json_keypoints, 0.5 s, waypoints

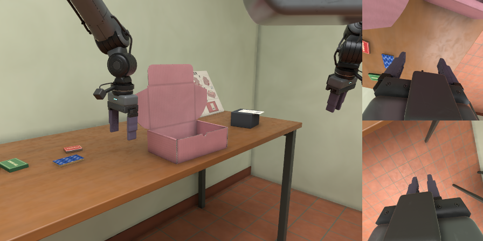R 352 -259 161, 34 0 -94, 47 -86 18, 26. L 193 488 110, 6 6 -100, -68 -72 -9, 85. Base. Camera -613 298 326, 98 1 -22, 1 -100 0
{"right": {"points": [311.1, -258.0, 273.3, 341.4, -238.9, 156.5, 363.0, -278.2, 164.6]}, "left": {"points": [186.3, 480.7, 230.0, 157.3, 450.1, 106.0, 229.3, 526.3, 114.9]}, "base": [0.0, 0.0, 0.000]}

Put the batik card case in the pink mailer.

{"right": {"points": [311.2, -257.7, 273.3, 341.6, -238.6, 156.6, 363.1, -277.9, 164.6]}, "left": {"points": [215.3, 678.3, 192.2, 182.0, 637.4, 72.3, 248.3, 719.2, 72.2]}, "base": [-0.1, 0.0, 0.000]}
